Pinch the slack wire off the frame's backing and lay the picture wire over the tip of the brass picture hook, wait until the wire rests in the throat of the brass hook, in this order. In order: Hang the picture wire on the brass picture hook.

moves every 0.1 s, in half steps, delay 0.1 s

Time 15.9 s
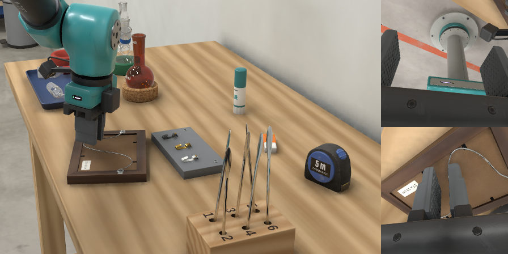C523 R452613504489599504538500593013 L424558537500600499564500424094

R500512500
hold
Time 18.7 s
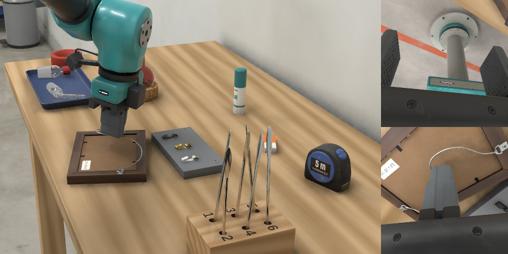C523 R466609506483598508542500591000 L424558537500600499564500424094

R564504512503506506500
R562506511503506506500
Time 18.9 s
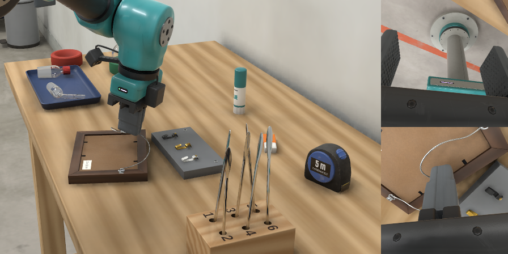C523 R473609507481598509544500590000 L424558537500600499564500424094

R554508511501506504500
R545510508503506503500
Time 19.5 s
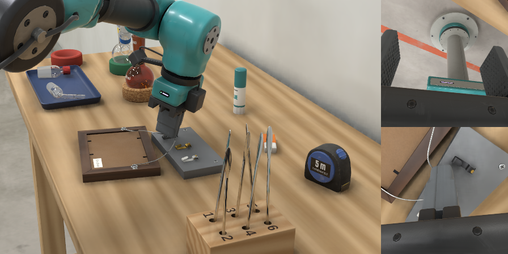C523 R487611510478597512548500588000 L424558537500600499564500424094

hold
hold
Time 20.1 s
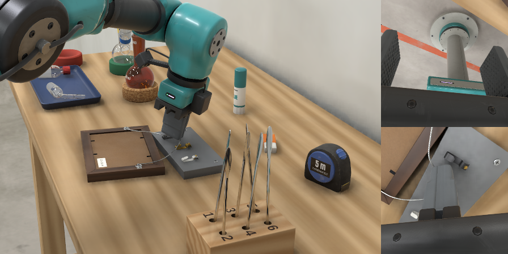C523 R489612510478597513549500587000 L424558537500600499564500424094

hold
hold
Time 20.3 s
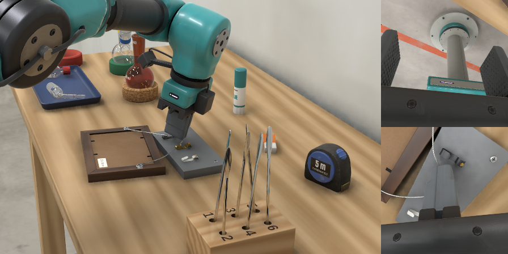C523 R490612511477597513549500587000 L424558537500600499564500424094

R501500501
hold
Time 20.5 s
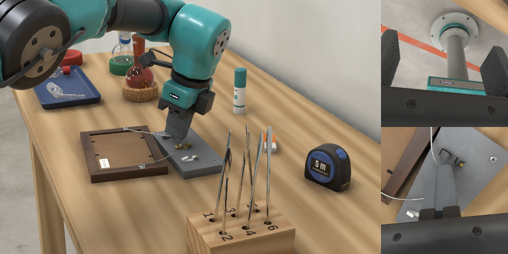C523 R490612511477597513549500587000 L424558537500600499564500424094

hold
R504500501
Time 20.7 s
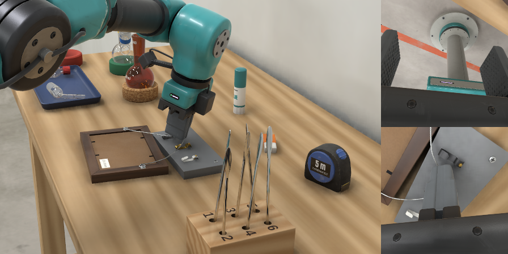C523 R490612511477597513549500587000 L424558537500600499564500424094

R509502503
hold
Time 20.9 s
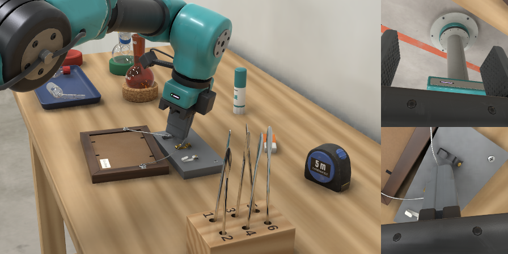C523 R491612511477597513549500587000 L424558537500600499564500424094

R503502500
R500506500
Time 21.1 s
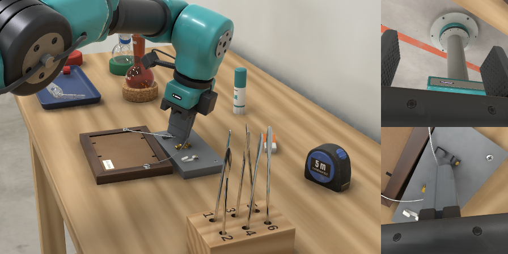C523 R491613511477597513549500587000 L424558537500600499564500424094

R499510499
R497508497
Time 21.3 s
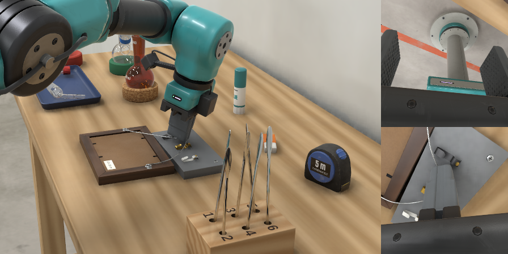C523 R491614511477597513549500587000 L424558537500600499564500424094

R496504499
R489502497
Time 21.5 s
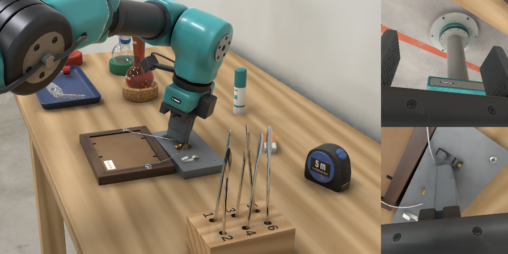C523 R490614511478597513549500587000 L424558537500600499564500424094

R482500493
R479498490
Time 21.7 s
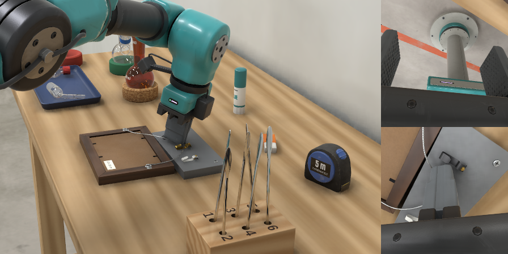C523 R489614510478597513549500587000 L424558537500600499564500424094

R480500492
R486498495
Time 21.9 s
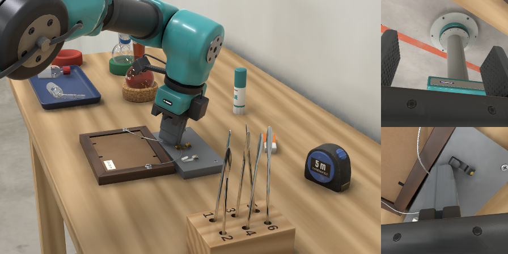C523 R486614509478597513549500587000 L424558537500600499564500424094

R490500496
hold
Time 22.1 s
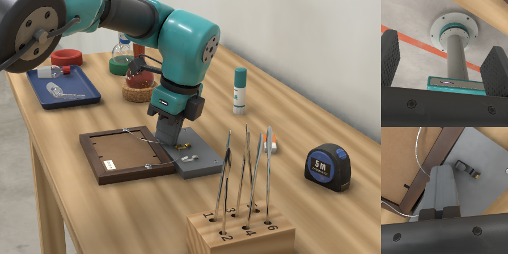C523 R485614509478597513549500587000 L424558537500600499564500424094

hold
hold
R500500500500500500513
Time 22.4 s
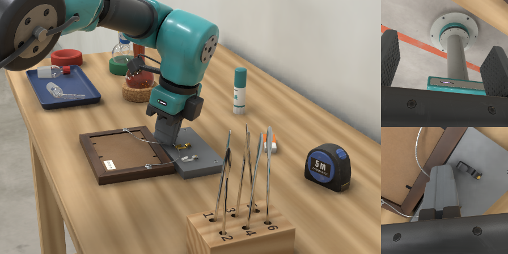C523 R485614509478597513549500587000 L424558537500600499564500424094

hold
hold
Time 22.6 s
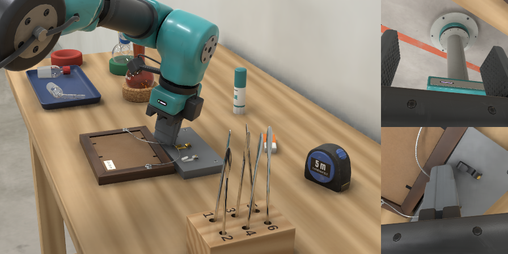C523 R485614509478597513549500587007 L424558537500600499564500424094

hold
hold
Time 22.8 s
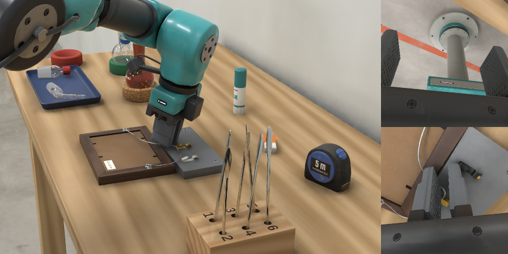C523 R485614509478597513549500587013 L424558537500600499564500424094

hold
R499490499
R499470499
R496444493500500500540
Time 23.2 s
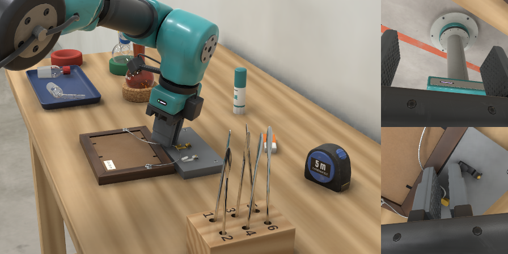C523 R485612509478597513549500587013 L424558537500600499564500424094

R488420483500500500540
R481408471500500500540
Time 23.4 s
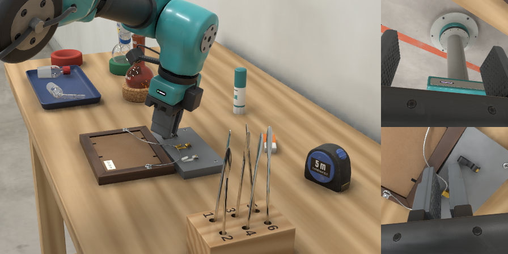C523 R484605508478597513549500587017 L424558537500600499564500424094

R475412462500500500540
R477432461499500501540
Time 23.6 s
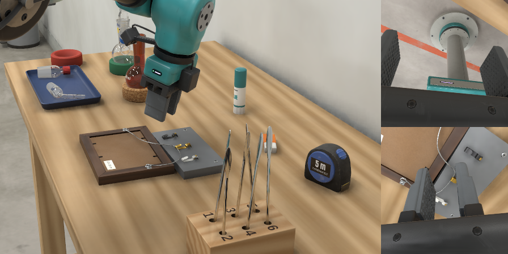C523 R482595504478597513549499587035 L424558537500600499564500424094

R483452469499500501540
R488476483500500500540
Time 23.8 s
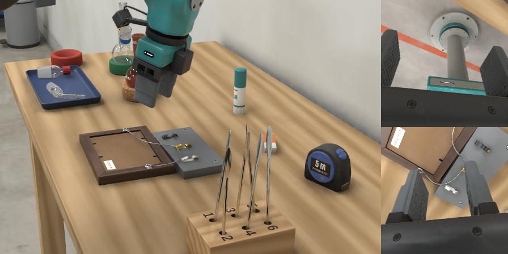C523 R479588500478597513549500587053 L424558537500600499564499424094

R494490494500500500536
R499500499
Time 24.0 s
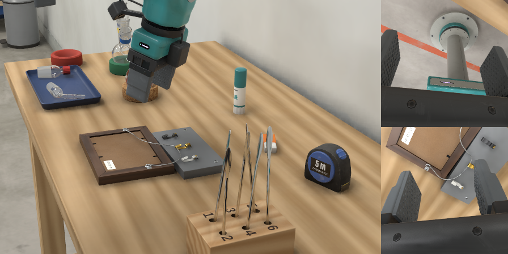C523 R478586498478597513549500587071 L424558537500600499564500424094

hold
hold
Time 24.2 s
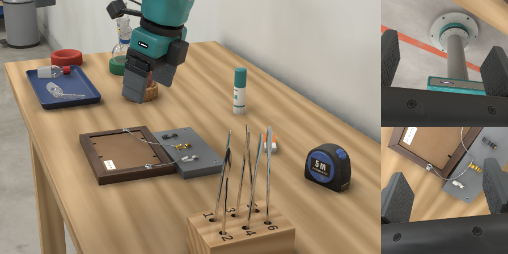C523 R478586498478597513549500587089 L424558537500600499564500424094

hold
hold
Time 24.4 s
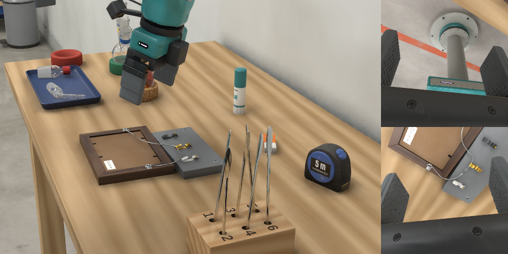C523 R478586498478597513549500587094 L424558537500600499564500424094

hold
hold
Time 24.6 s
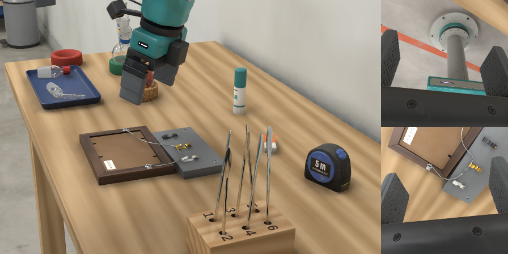C523 R478586498478597513549500587094 L424558537500600499564500424094

hold
hold
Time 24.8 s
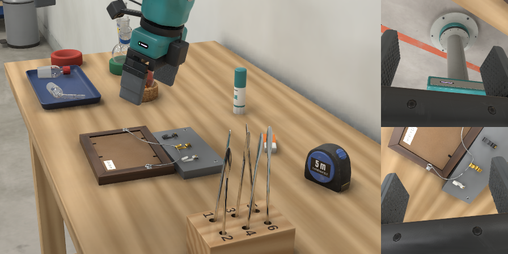C523 R478586498478597513549500587094 L424558537500600499564500424094

hold
hold
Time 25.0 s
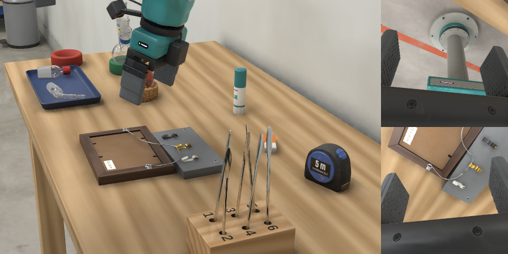C523 R478586498478597513549500587094 L424558537500600499564500424094

hold
hold
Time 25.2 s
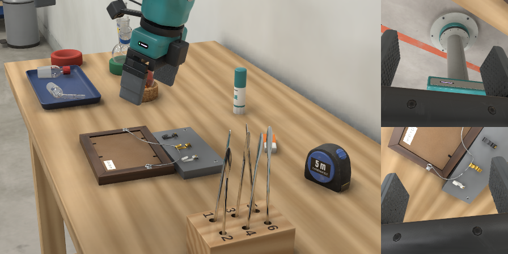C523 R478586498478597513549500587094 L424558537500600499564500424094

hold
hold
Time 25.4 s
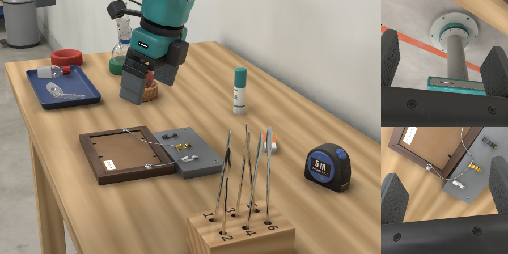C523 R478586498478597513549500587094 L424558537500600499564500424094

hold
hold
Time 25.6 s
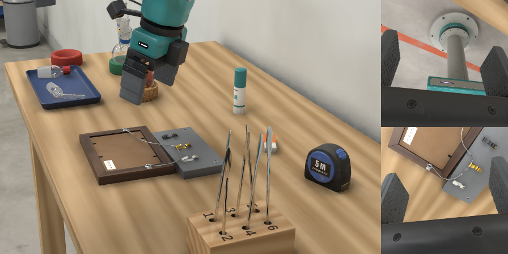C523 R478586498478597513549500587094 L424558537500600499564500424094

hold
hold
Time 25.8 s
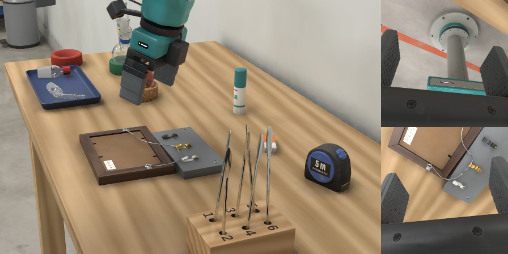C523 R478586498478597513549500587094 L424558537500600499564500424094

hold
hold
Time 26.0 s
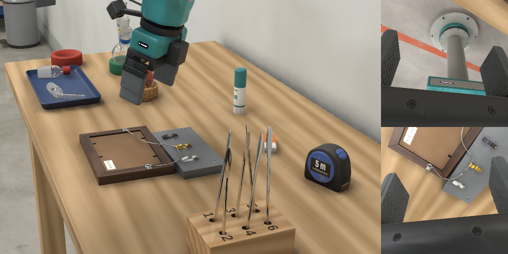C523 R478586498478597513549500587094 L424558537500600499564500424094

hold
hold
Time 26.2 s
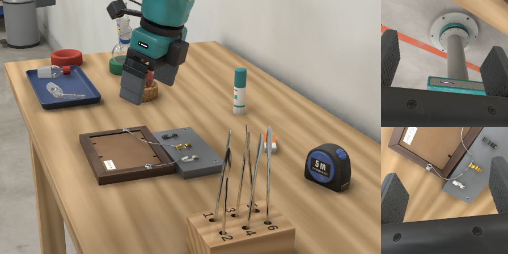C523 R478586498478597513549500587094 L424558537500600499564500424094

hold
hold
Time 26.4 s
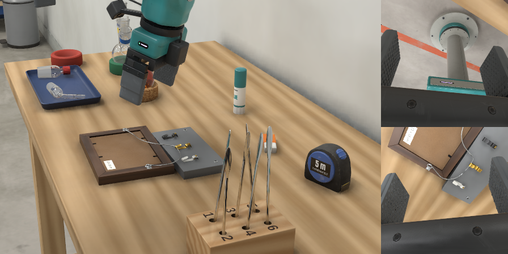C523 R478586498478597513549500587094 L424558537500600499564500424094

hold
hold
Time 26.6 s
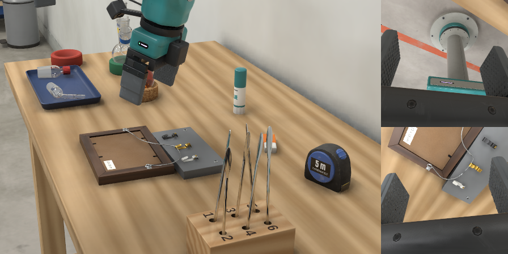C523 R478586498478597513549500587094 L424558537500600499564500424094

done
